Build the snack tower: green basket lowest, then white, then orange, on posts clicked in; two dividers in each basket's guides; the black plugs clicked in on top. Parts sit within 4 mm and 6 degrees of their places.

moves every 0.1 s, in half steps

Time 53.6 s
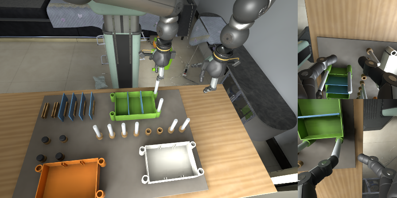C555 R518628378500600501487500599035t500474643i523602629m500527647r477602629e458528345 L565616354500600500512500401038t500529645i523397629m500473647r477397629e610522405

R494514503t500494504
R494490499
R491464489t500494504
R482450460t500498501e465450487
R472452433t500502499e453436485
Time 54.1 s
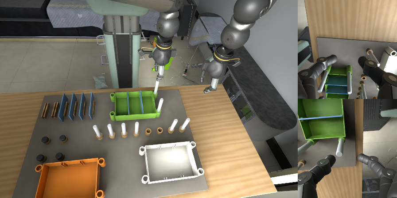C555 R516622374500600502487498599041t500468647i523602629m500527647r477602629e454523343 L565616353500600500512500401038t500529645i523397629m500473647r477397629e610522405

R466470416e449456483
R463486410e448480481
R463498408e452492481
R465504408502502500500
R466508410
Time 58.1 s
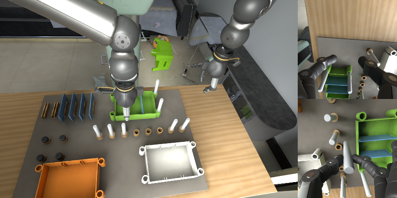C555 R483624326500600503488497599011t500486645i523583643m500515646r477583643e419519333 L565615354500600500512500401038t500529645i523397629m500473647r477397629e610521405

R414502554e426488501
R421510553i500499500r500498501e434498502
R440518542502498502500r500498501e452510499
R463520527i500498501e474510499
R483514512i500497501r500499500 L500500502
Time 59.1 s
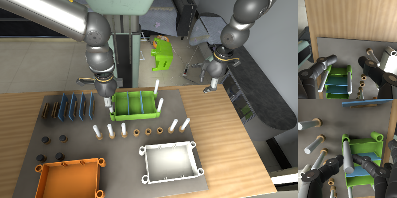C555 R467629337499600504487496599011t500486645i523579645m500515646r477578645e403519333 L565616354500600500512500401038t500529645i523397629m500473647r477397629e611522405

R496520500
R498522500502500500500
R498518500
R498514502
R498512502
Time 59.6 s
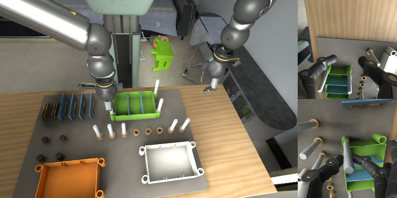C555 R467634336498600505487495599011t500486645i523578645m500515646r477578645e404523332 L565616353500600500512500401038t500529645i523397629m500473647r477397629e611522405

R498512502
R498510502
R498506502
hold
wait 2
R498506502t500505498m500491497
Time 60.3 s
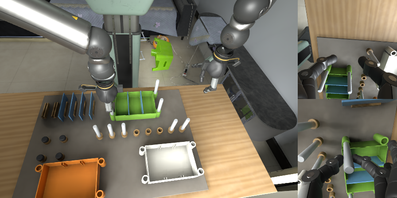C555 R467636336498600505487495599011t500486645i523578645m500515646r477578645e405525332 L565616353500600500512500401038t500529645i523397629m500473647r477397629e611522405

R498512502t500499500m500499500
Rm500501500
hold
Rt500499500m500501500
R498496502
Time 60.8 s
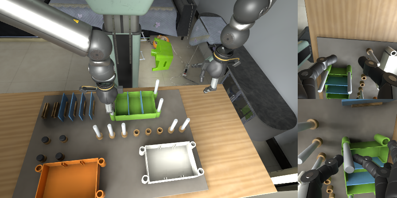C555 R467638336498600505487495599015t500484645i523578645m500517647r477578645e405526332 L565616353500600500512500401038t500529645i523397629m500473647r477397629e611522405

R498484502t500494500i500502499m500505500r500502499
R498470502t500490500i500513493m500508500r500512493
R497448506t500488500i500516491m500511500r500517491
R497436514i500518488m500507500r500516490
R495456532i500512491r500513491
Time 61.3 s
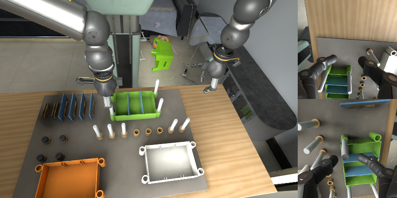C555 R466627338499600505487495599036t500473645i523595635m500527647r477595635e403520333 L565616353500600500512500401038t500529645i523397629m500473647r477397629e611522405

R491488547i500509493r500505496e496490502
R493508535r500508493e500504498
R497518514i500503497r500504497e504510496
R498520502r500504496
R496524500i500501499
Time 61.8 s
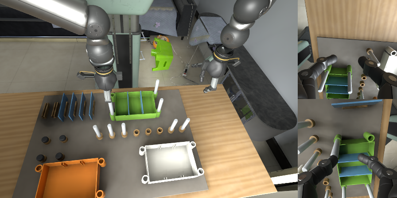C555 R466628343499600503487496599035t500474644i523601630m500527647r477601631e403519333 L565616354500600500512500401038t500529645i523397629m500473647r477397629e611521405

Rr500502498
R495520506t500495502
hold
Rt500494503
R495514506t500493503
R498494502506500501500t500492504
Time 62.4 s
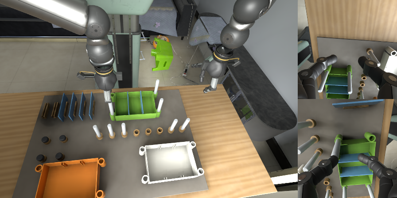C555 R466628343499600503487497599035t500474643i523603629m500527647r477603629e403519333 L565616354500600500512500401038t500529645i523397629m500473647r477397629e610521405

R503472492t500492504
R522468464t500496502
R536482439500500500500t500502499
R543504428
R543518426498502498500e551514495
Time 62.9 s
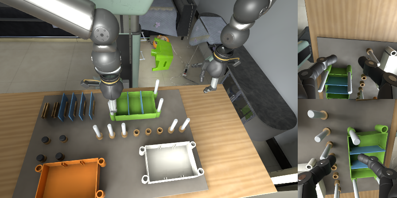C555 R474625329499600504487496599040t500470646i523603629m500527647r477603629e408518333 L565616354500600500512500401038t500529645i523397629m500473647r477397629e611521405

R541528428t500502499
R536532435
R527532452
R515526473
R505514488
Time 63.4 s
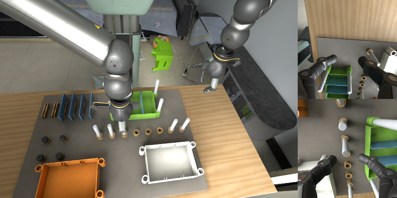C555 R482633316499600504488496599038t500471645i523603629m500527647r477603629e419524332 L565616353500600500512500401038t500529645i523397629m500473647r477397629e611521405

R500504500
hold
hold
R498522500t500502500m500497500
R498544500498500500500t500505500m500494500
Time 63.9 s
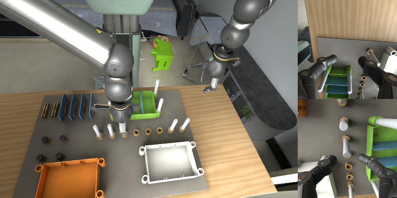C555 R482635316500600504488496599038t500471645i523603629m500527647r477603629e420525332 L565615354500600500512500401038t500529645i523397629m500473647r477397629e611521405

R498554502
R498546500t500505500m500494500
R498534502t500505500m500494500
R498520502t500505500m500494500
Rt500505500m500494500
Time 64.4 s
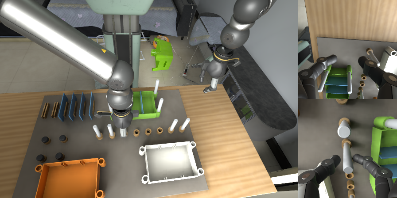C555 R482646316499600503488497599021t500479645i523603629m500517647r477603629e422533332 L565616353500600500512500401038t500529645i523397629m500473647r477397629e611521405

R498500502t500505500m500494499
Rt500505500m500494499
Rt500505500m500494500
Rt500502499m500496498
Rt500505498i500496503m500490496r500496503
R498492502t500509496i500494505m500484492r500494505
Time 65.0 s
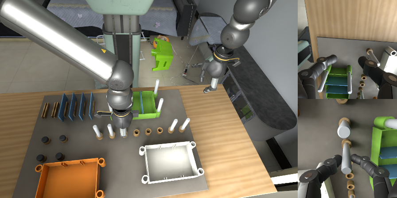C555 R482646316500600503488497599013t500482645i523602630m500513647r477602629e422533332 L565616353500600500512500401038t500529645i523397629m500473647r477397629e611521405

R498484502t500510496i500494505r500494505
R498478502t500511496i500494505m500484493r500494505
R498478504i500494505r500494505
R498474502i500493505r500493505
R498464504i500493504r500493504
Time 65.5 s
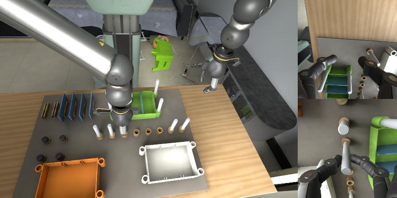C555 R482641316500600503488497599011t500483645i523593637m500512646r477593637e421530332 L565616354500600500512500401038t500529645i523397629m500473647r477397629e611521405

R495440512i500493504r500493504e488460503
R490418525i500493504r500493504e479442506
R479418548i500493504r500493504
R471434576i500493504r500493504
R461464591
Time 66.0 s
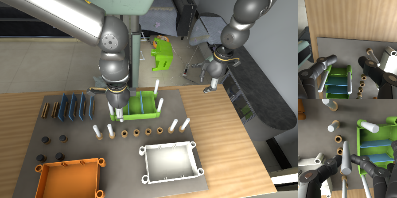C555 R478623326500600502488498599011t500483645i523582643m500512646r477582643e412517333 L565616354500600500512500401038t500529645i523397629m500473647r477397629e611521405

R459486596i500496502r500496502
R458502600e474496503
R458512602502498502500
R460518601
R462522597
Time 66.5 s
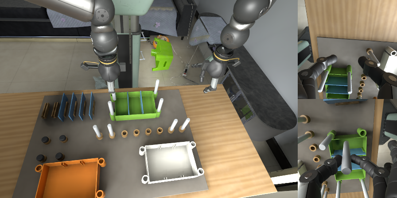C555 R468624353499600503487497599011t500483645i523579645m500512646r477579645e405517334 L565616354500600500512500401038t500529645i523397629m500473647r477397629e611522405

R469524573
R479524546
R490514523
hold
hold
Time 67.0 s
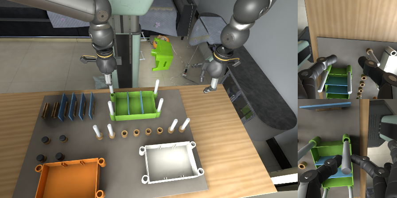C555 R463628364499600503487497599011t500483645i523579645m500512646r477579645e406521333 L565616353500600500512500401038t500529645i523397629m500473647r477397629e611522405

hold
R496512504498500498500
R495524506494500497500
R495524506
R498520504
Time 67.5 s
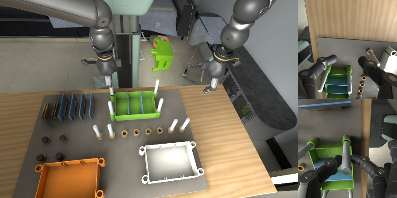C555 R463633364500600501487499599011t500483645i523578645m500512646r477579645e407524332 L565616353500600500512500401038t500529645i523397629m500473647r477397629e611522405

R498516502
R498514502
R498512502
R498510502
R498506502
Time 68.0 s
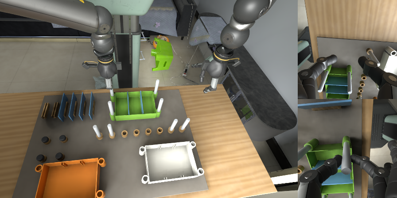C555 R463636364500600501487499599011t500483645i523578645m500512646r477579645e407528332 L565616353500600500512500401038t500529645i523397629m500473647r477397629e611522405

hold
hold
hold
R498506502t500505498m500492497e506500501
R498512502t500499500m500499500
Rm500501500
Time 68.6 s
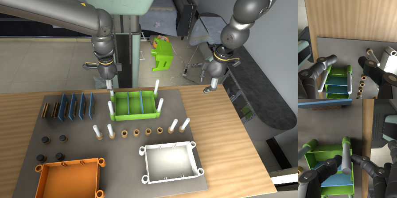C555 R463638364500600501487499599013t500482645i523578645m500513647r477579645e408528331 L565616354500600500512500401038t500529645i523397629m500473647r477397629e611521405

Rt500499500
Rt500499500m500501500
R498496502t500499500m500501500
R498486502t500495500i500502499m500505500r500502499
R498470502t500491500i500513493m500510500r500512493
R497450506t500490500i500516490m500512500r500514492
